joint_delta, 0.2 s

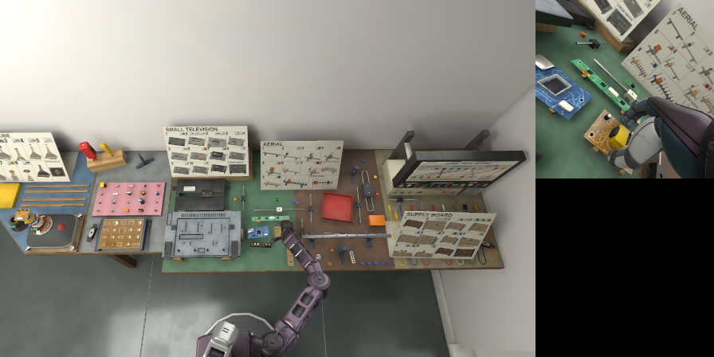R joints 66 44 -92 72 51 -37 46, 607 -245 791, 0 0 -100, 100 4 0, 45, tips 13 11 104, 20 68 105, 5 68 105, -8 34 56, -18 33 50. Torso joints 666. Base. Camera 94 -134 2472, 43 -2 -90, -2 -100 1

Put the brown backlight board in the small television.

R500500500500500500500477t500512500i500488500m500488500r500500500l500500499 B500500500
